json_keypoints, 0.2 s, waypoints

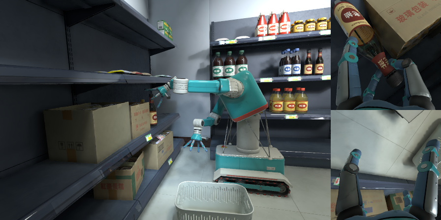R 390 136 262, 11 35 -93, 28 89 37, 126, tips 0 -73 123, 95 0 110, 0 72 123, -95 0 110. L 700 195 670, 78 31 -55, -37 93 -1, 20, tips 0 16 123, 79 0 120, 0 -17 122, -83 0 119. Camera 176 1565 772, 29 -95 -13, -96 -29 -4
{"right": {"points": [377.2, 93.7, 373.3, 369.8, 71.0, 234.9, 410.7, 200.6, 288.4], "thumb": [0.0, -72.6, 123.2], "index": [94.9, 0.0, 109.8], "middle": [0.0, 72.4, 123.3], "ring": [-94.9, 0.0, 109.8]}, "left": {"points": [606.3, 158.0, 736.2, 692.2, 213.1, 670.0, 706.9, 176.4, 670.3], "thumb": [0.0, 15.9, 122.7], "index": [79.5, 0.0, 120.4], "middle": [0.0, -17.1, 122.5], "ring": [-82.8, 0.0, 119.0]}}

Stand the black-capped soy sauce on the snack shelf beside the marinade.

{"right": {"points": [377.1, 93.7, 373.5, 369.7, 71.0, 235.1, 410.6, 200.6, 288.7], "thumb": [0.0, -72.5, 123.2], "index": [96.6, 0.0, 108.7], "ring": [-96.6, 0.0, 108.7]}, "left": {"points": [606.1, 157.4, 734.3, 694.7, 205.8, 668.4, 704.0, 182.6, 668.6], "thumb": [0.0, 0.8, 114.5], "index": [79.1, 0.0, 120.6], "middle": [0.0, 3.8, 111.0], "ring": [-84.8, 0.0, 118.3]}}
